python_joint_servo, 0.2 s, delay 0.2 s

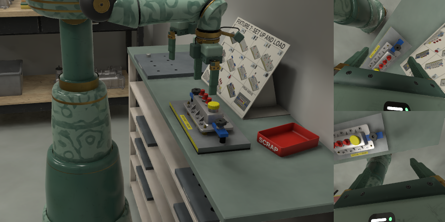R joints 5 4 -9 87 41 -111 37, 361 -219 235, 0 0 -100, 15 -99 0, 110. L joints 18 9 -45 77 51 -103 15, 358 92 223, -1 0 -100, 84 54 -1, 110. Torso joints 753. Base. Camera 90 -1375 691, 13 90 -42, 99 -13 3
right.servo_j([0.082, 0.077, -0.162, 1.522, 0.717, -1.940, 0.639])
right.gripper.move(0.110)
left.servo_j([0.319, 0.156, -0.788, 1.350, 0.899, -1.794, 0.267])
left.gripper.move(0.110)
torso.move(0.753)
base.move(0.000, 0.000, 0.000)

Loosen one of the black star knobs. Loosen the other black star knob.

right.servo_j([0.196, 0.078, -0.267, 1.303, 0.670, -1.770, 0.506])
left.servo_j([0.466, 0.197, -0.995, 1.169, 0.983, -1.574, -0.633])
